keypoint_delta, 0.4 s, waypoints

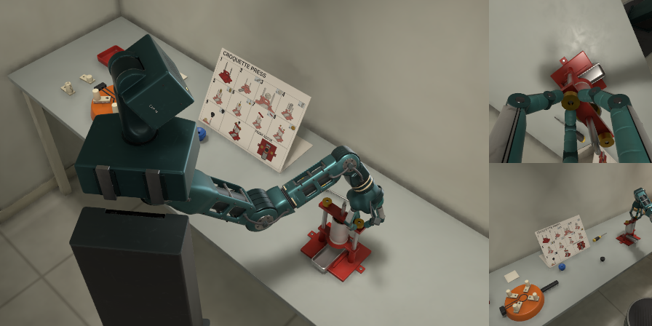R 313 1328 999, -1 100 0, -94 0 35, 26, tips 0 -21 150, 19 11 151, -18 11 151. Base. Camera 1537, -1 73 68, 100 1 0

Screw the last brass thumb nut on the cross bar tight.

R500500499485499515518499486t500520490i473484482m528484481 B500500500
